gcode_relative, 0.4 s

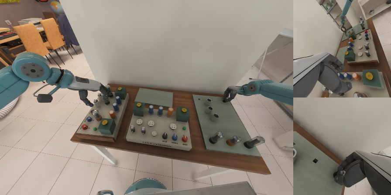R 550 -606 46, 0 -1 -100, 94 -34 0, 16, tips 15 29 124, 21 60 125, 4 61 125. L 460 175 215, 1 1 -100, -43 90 0, 45, tips 15 -17 124, 21 -77 125, 4 -77 125. Base. Head -6 47. Camera 145 -9 551, 68 -7 -73, -11 -99 0

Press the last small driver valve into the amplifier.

T1 G91 G1 X0.1 Y1.1 Z13.3 A0.0 B0.0 C0.0 S0.0
T1 M100 (thumb) 0.9 11.9 -2.9
T1 M100 (index) -0.9 -8.7 -1.7
T1 M100 (middle) 0.0 -0.4 -0.7
T2 G91 G1 X0.0 Y0.0 Z0.0 A0.0 B0.0 C0.0 S44.7
